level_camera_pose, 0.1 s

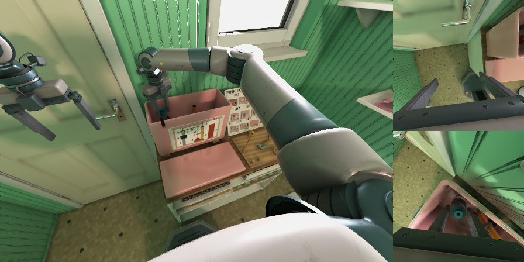R -175 450 535, 0 100 0, 64 0 77, 52. L -416 335 299, 0 100 0, 94 0 34, 128. Base. Head -20 48. Camera 1469, 0 75 67, 100 0 0
R456612384500600500564500577052 L396584325500600500594500534128 B500500500 E500500

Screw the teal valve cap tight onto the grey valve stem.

R456612384500600500559500581012
